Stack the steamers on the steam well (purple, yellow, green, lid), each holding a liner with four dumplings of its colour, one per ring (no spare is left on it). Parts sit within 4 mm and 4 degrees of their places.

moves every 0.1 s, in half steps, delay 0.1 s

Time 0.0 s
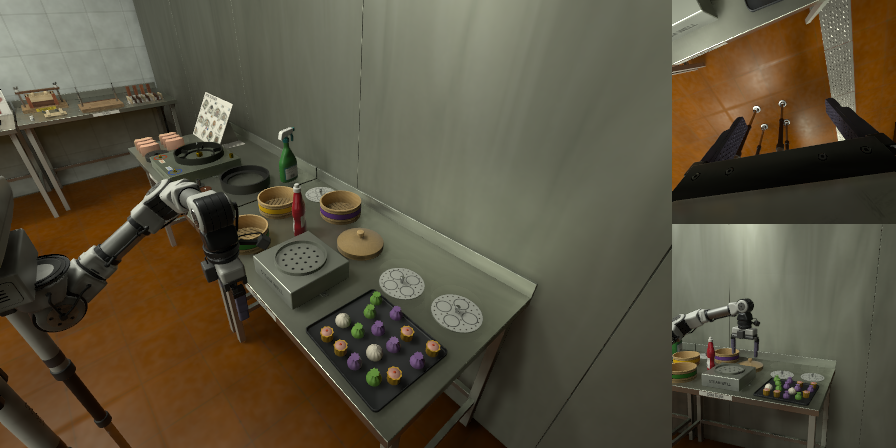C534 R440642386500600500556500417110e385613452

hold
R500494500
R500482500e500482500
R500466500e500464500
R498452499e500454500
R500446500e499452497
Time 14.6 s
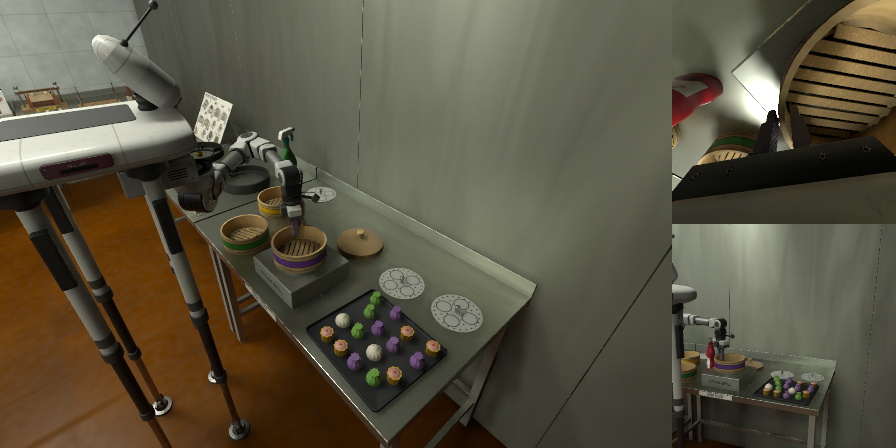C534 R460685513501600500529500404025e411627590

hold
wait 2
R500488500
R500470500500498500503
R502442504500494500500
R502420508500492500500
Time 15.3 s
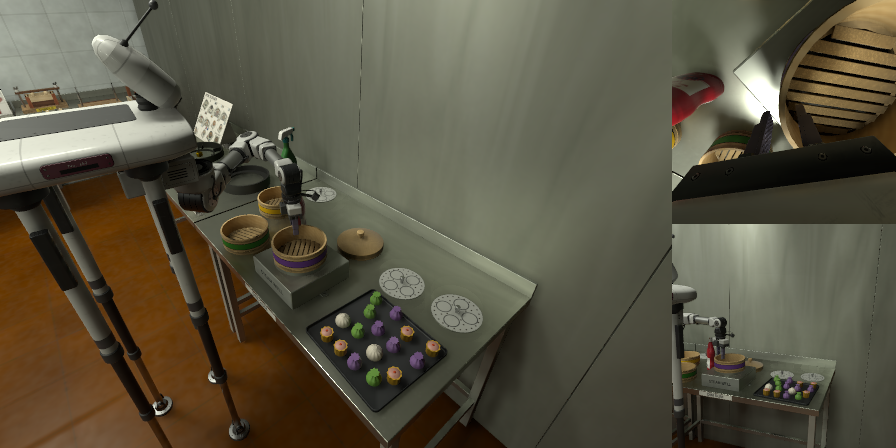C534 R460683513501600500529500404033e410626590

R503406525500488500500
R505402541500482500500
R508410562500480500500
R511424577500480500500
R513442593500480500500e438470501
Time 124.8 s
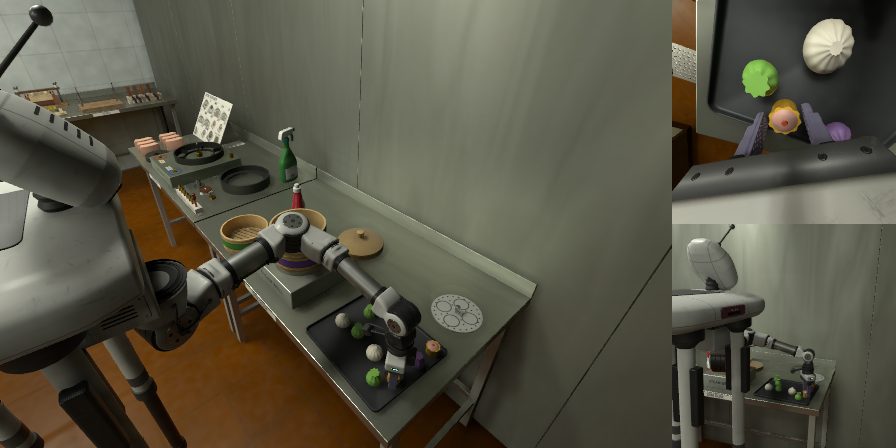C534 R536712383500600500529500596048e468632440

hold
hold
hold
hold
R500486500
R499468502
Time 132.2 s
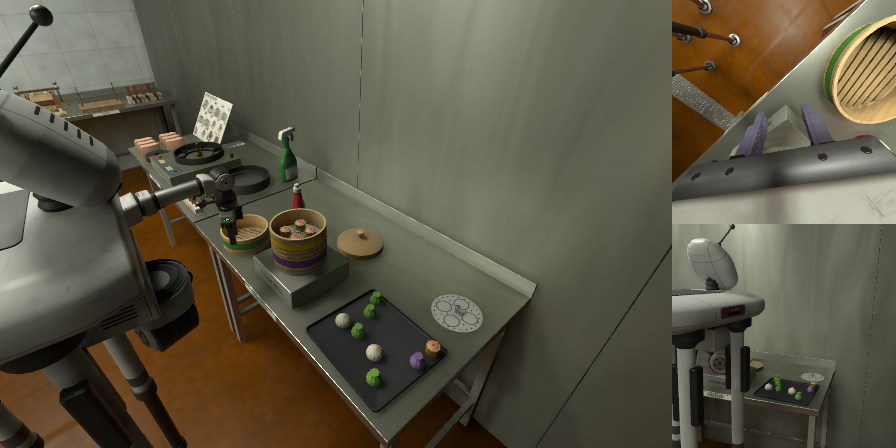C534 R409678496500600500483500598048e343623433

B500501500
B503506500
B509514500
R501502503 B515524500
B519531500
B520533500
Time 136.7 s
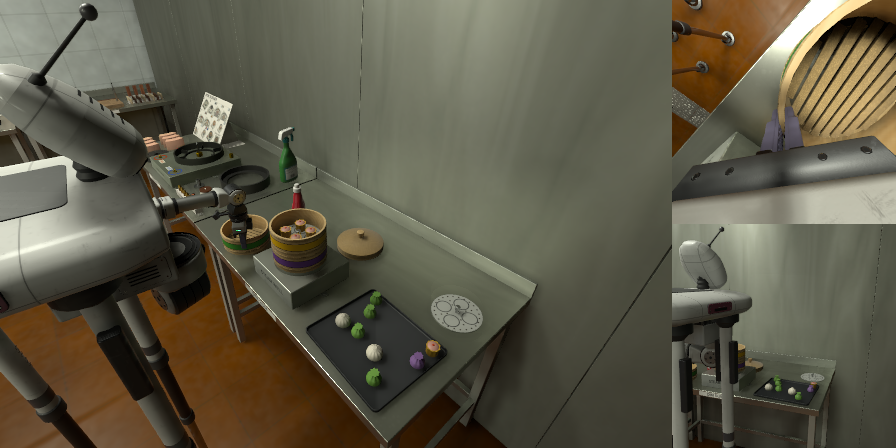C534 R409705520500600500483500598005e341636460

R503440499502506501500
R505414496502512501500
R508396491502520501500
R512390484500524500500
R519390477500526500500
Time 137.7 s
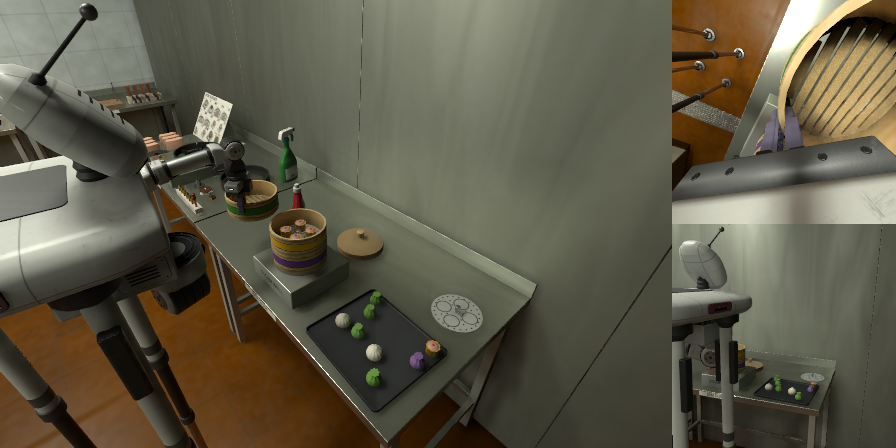C534 R416659512500600499515501599005e344613457

R547410452500526500500
R553418446500526500500
R561428437500526500500e532480517
R564438432500526500500e534484521
R570452426500526500500e540492530
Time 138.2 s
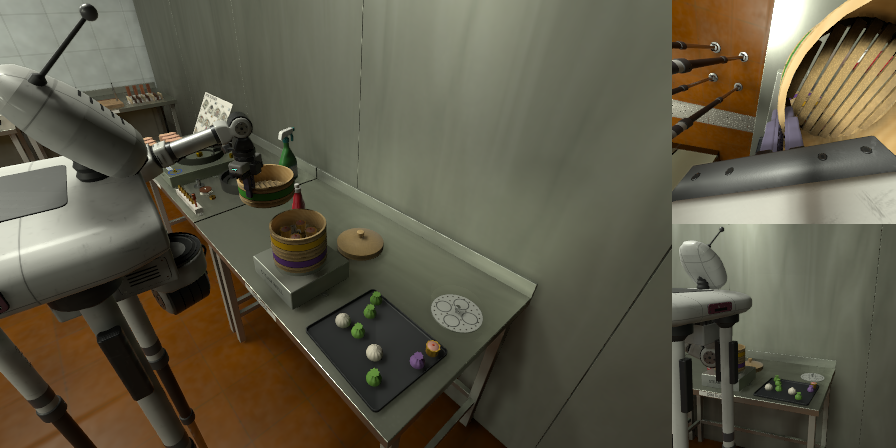C534 R431634496500600500541500591005e351604459

R572468423500524500500e543490529
R570494426501524498500
R563520433501524498500
R546550453501522498500e518506516
R525570475500520500500e502514508
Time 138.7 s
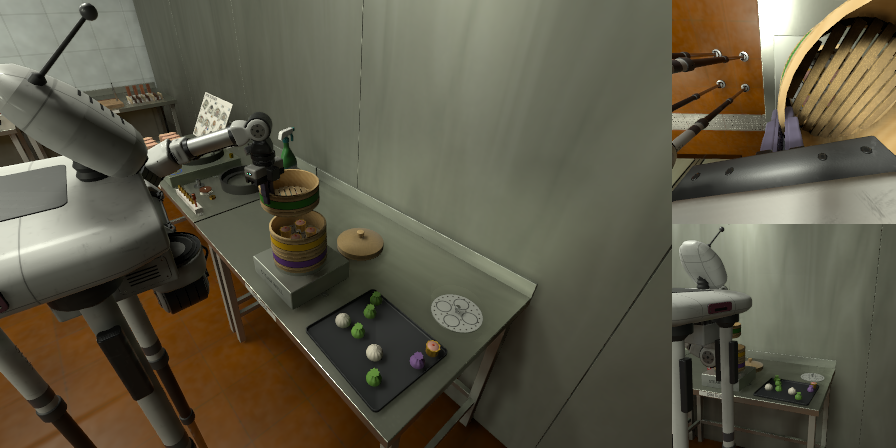C534 R448631478500600500559500581005e362601466

R508560491498514499500e494520506
R501538498499508497500
R500518500501504498500
hold
hold
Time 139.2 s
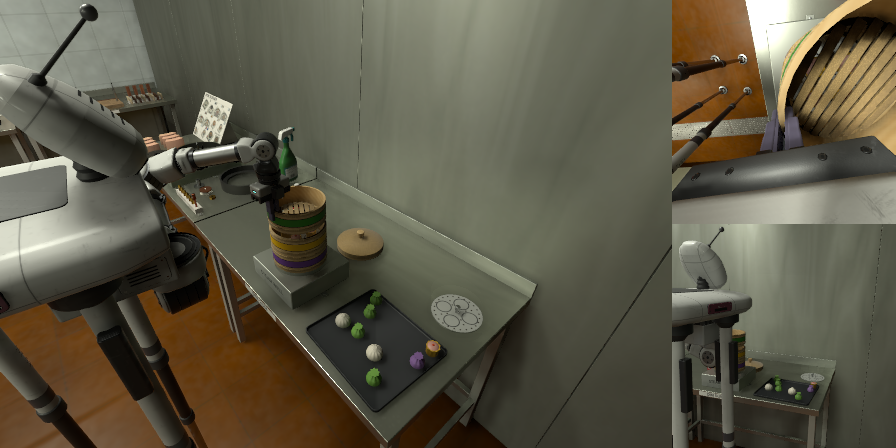C534 R451644474500600499568501573005e362605468

hold
R499504502
R499512502501498498500
R500518500
R502518501
R500516500
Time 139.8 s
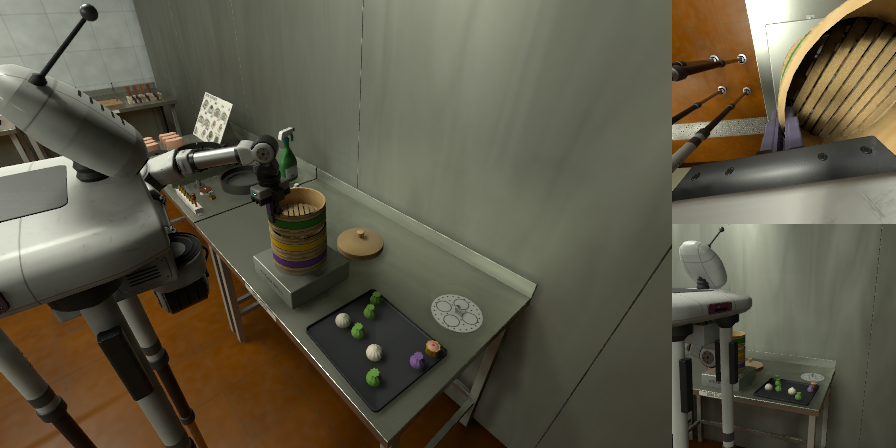C534 R451646475500600500567500574005e362606468

R500512500
R500508500
R500506500
hold
hold
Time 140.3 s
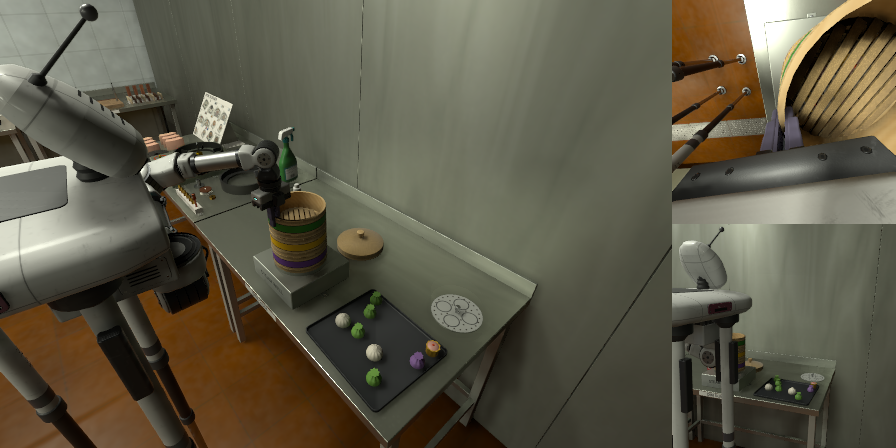C534 R451650475500600499567500574005e361608469

hold
R500500500500500500528
hold
hold
hold
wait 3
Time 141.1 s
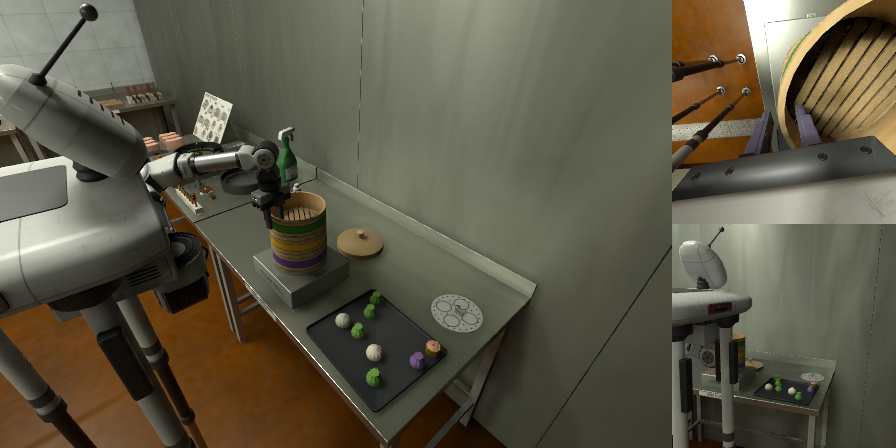C534 R451650475500600500567500574032e361608469

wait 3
R500488500500500500503
R502472501
R506448501500498500500
R518430502498496499500
R546432505499494497500e552478519
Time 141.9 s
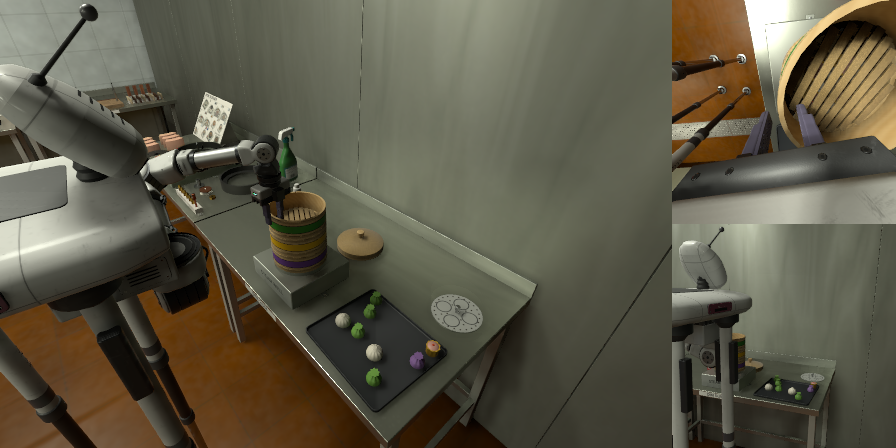C534 R451646475500600500567500574036e363605468

R572446510499492497500e578488535
R593468514497490498500
R604488516497490498500
R606504515498490496500
R606514515499490494500
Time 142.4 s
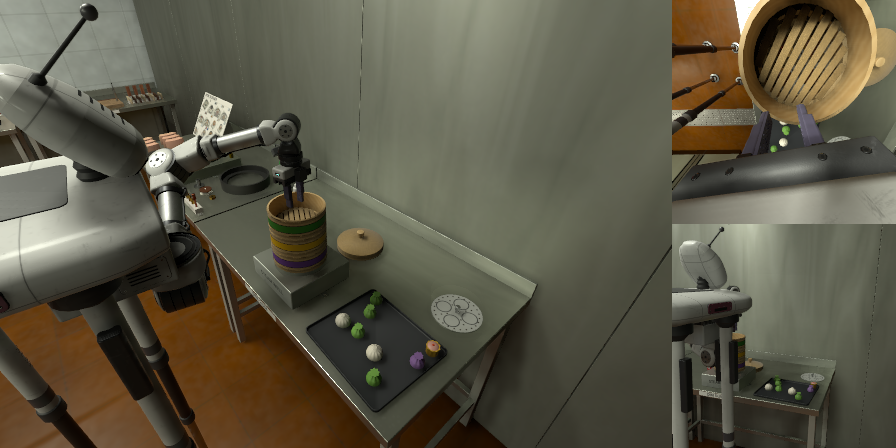C534 R471632477502600497561501579036e382600475

R605526514498490496500
R600538513499490497500
R593554514500490496500
R584566513499490494500
R574578511499490494500
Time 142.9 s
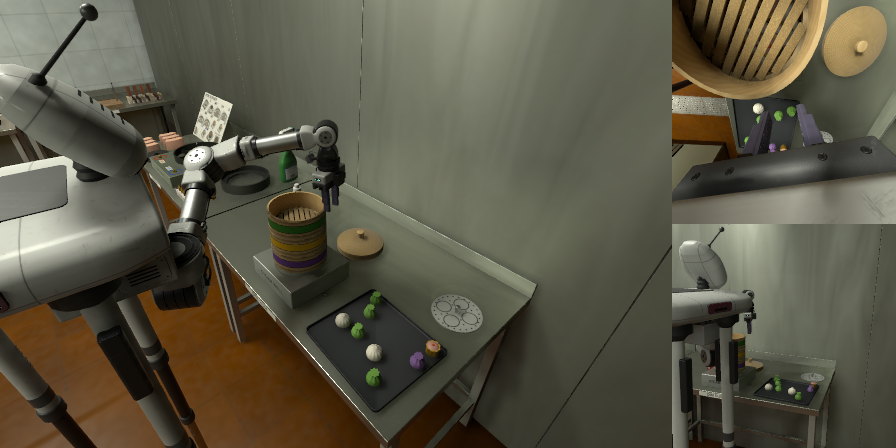C534 R495638480505600496554501584036e406601480

R565588510499490494500
R554596508499490494500
R543598506499490494500
R527594503499490497500
R513582501499492497500
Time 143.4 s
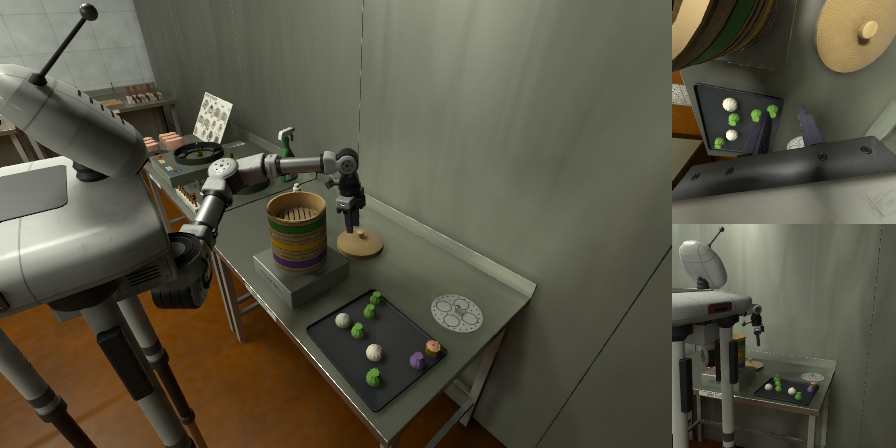C534 R514662483510599495545500589036e418613483

R504558500499494497500
R500536500
R500516500
hold
R500500500
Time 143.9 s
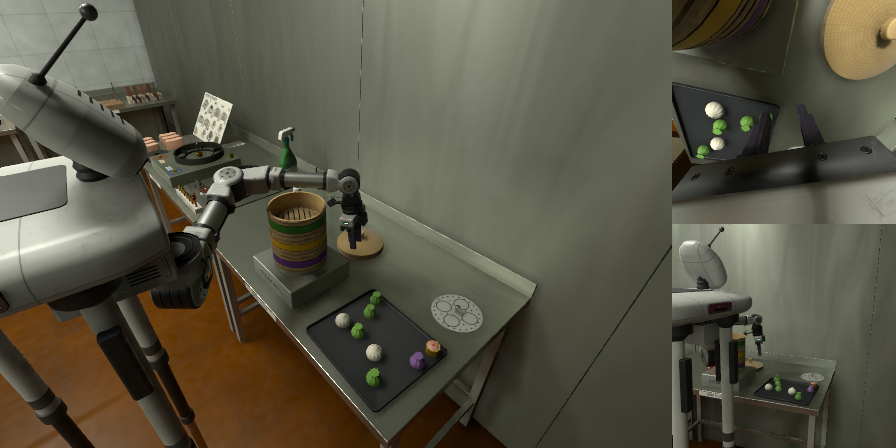C534 R516676483511599495541500591036e418619485

hold
hold
B500497500
B501491500
B502485500
B502479500
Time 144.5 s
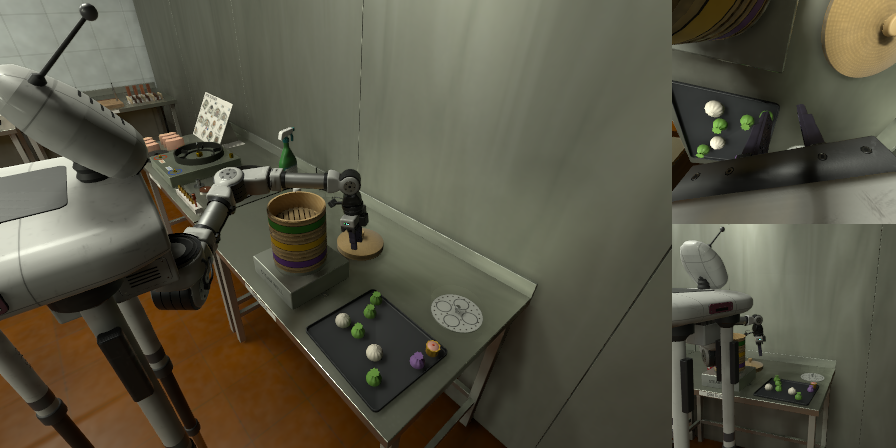C534 R516676482512599495541500591036e419619484

B502474500
B503469501
B504465501
B504462500
B504460500
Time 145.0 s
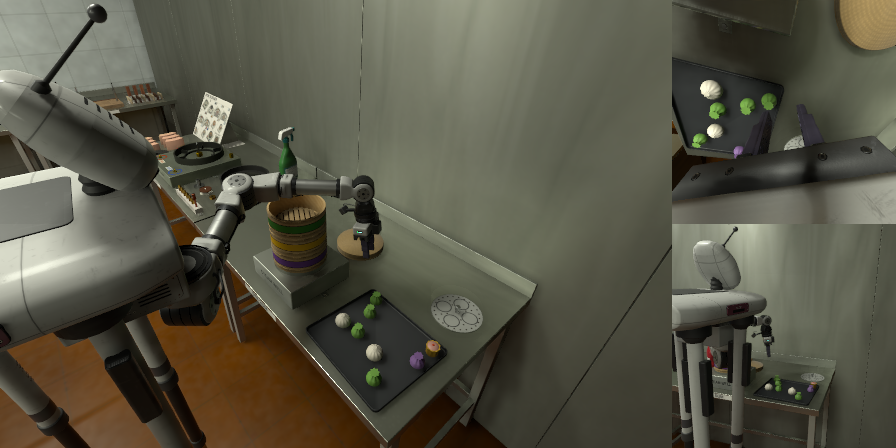C534 R526676471512599495541500591036e428619473

B504458500
B505458500
B505459500
B504460501
B503462501
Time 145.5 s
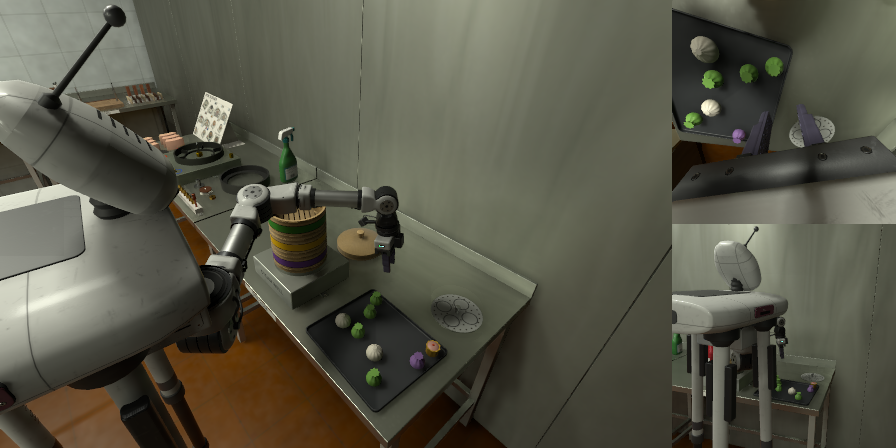C534 R540676454511599495541500591036e442619456

B503466500
B503470500
B503474500
B503480500
B502486500
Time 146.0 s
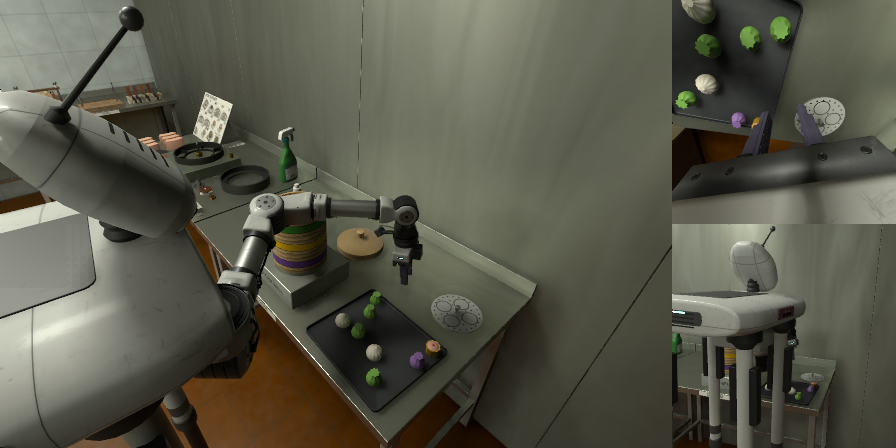C534 R552676439511599495541500591036e453619442

B501492500
hold
hold
hold
hold
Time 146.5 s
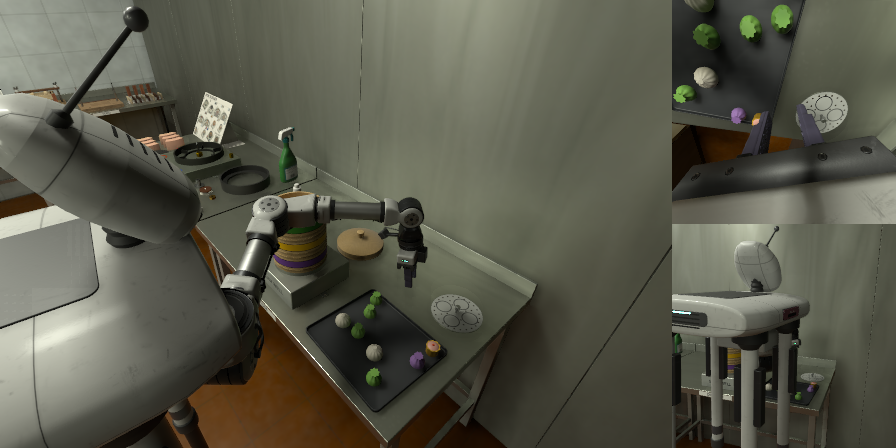C534 R554676437511599495541500591036e456619439

hold
R509506501
R519512503
R540524504500498500500
R556536505498496499500
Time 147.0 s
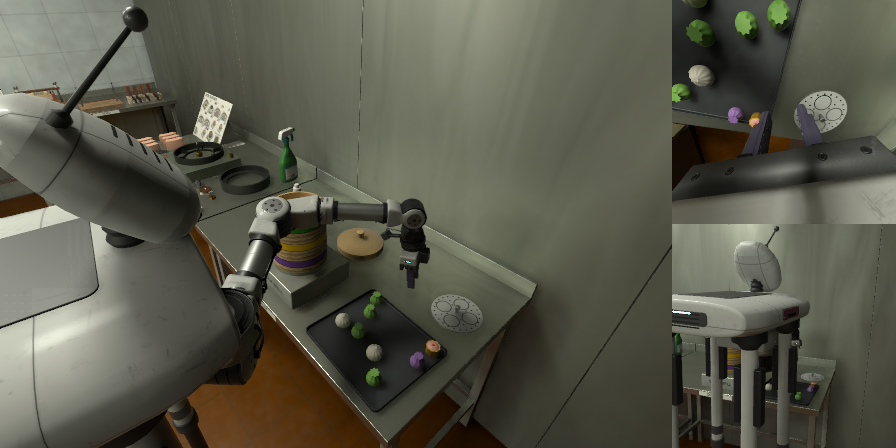C534 R557678438512599495541500591036e458620439

R571546507499492497500
R579550510499488494500
R585552509499486494500
R586554510500486493500
R586554510500488493500
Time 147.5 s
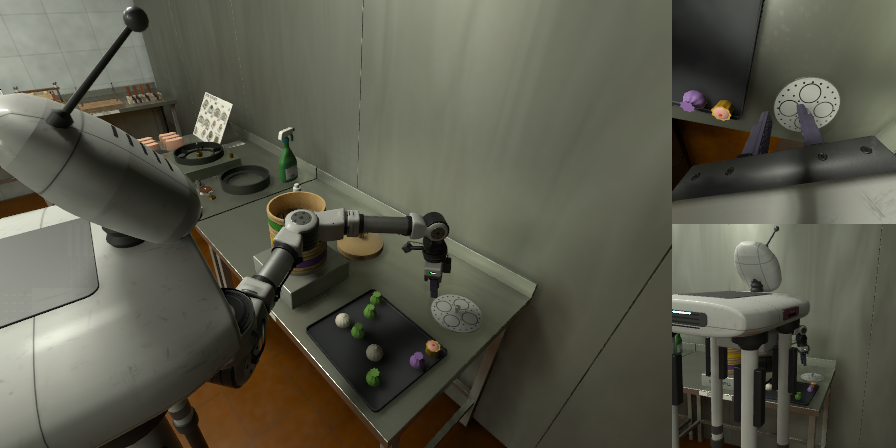C534 R574689439514599494534501594036e475628436

R582552509499488494500
R573546508500488496500
R561538508500490496500
R542528505500492496500
R524518503
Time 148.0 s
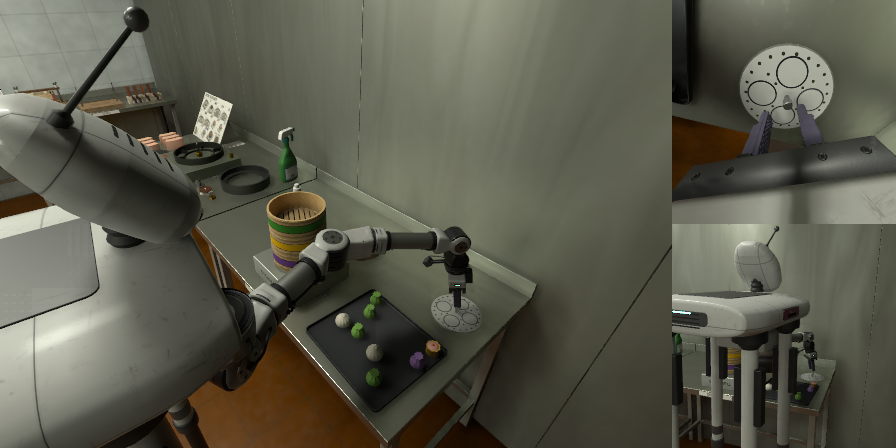C534 R596703442519598495523501597036e495638427

R511510502
hold
hold
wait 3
R499498502
hold
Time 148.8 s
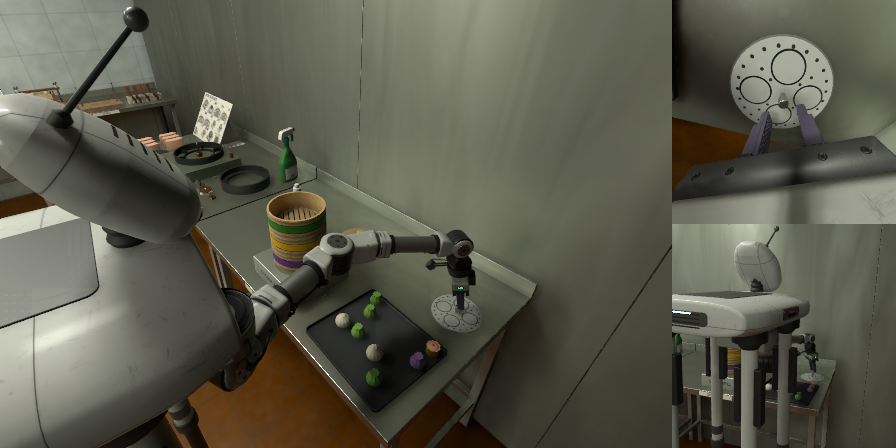C534 R598704442520598495522500598036e497639425

hold
hold
R500512500
R500522500498498499500
R500528500
R500530500
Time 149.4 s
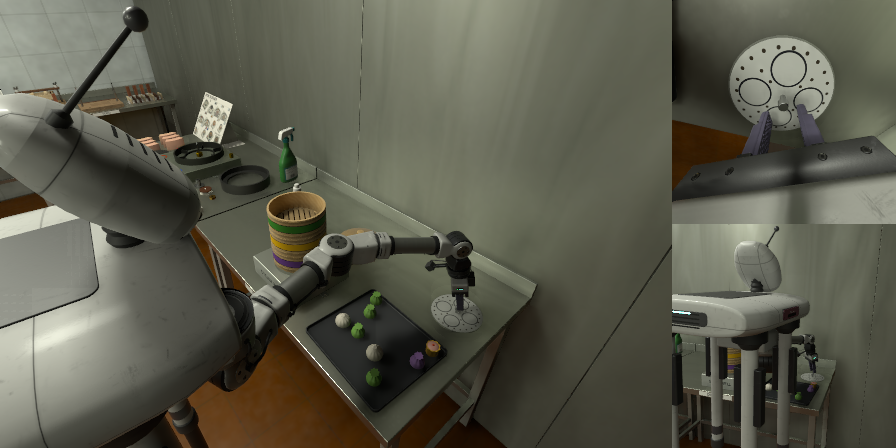C534 R598706442520598495522500598036e497641425

R501528498
R501524498
R500518500
R500512500
hold
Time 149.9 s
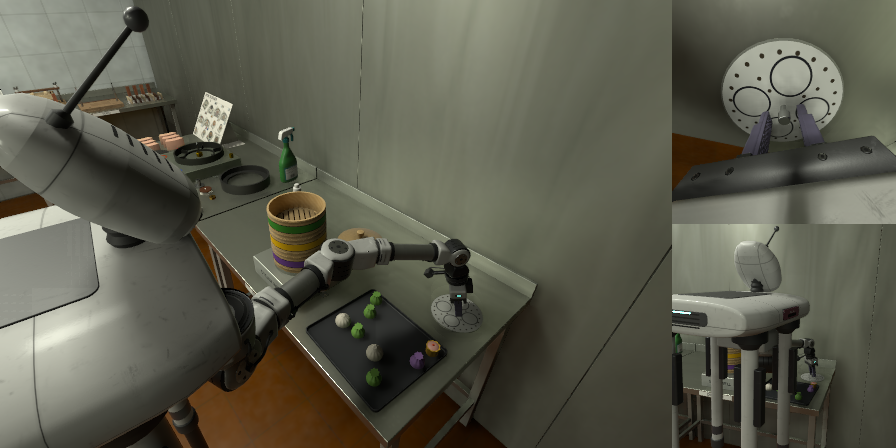C534 R598713442521598495521501598036e498644425

hold
hold
R500500500500500500464
hold
hold
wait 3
